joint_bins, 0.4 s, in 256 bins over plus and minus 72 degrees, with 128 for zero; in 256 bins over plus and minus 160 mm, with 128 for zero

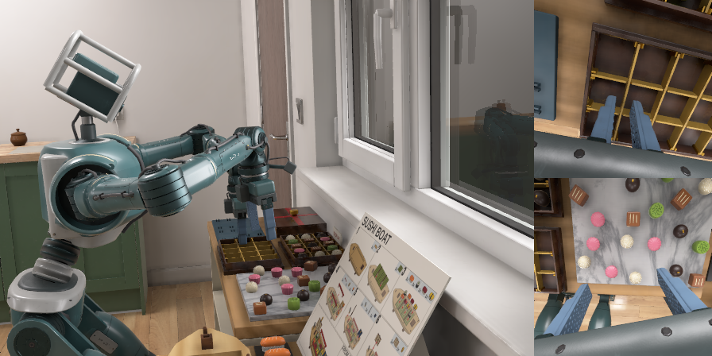R joints 106 59 -90 112 100 -95 39, 427 -249 148, 10 4 -99, 27 -96 -1, 85. L joints 98 31 -100 109 95 -82 77, 409 86 40, 0 -1 -100, 0 -100 1, 20. Torso joints 275. Base. Camera 249 -1777 544, 12 98 -18, 99 -13 -5

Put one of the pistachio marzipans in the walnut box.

112 135 129 103 120 160 68 97 140 141 132 127 132 120 114 107 128 128 128 128
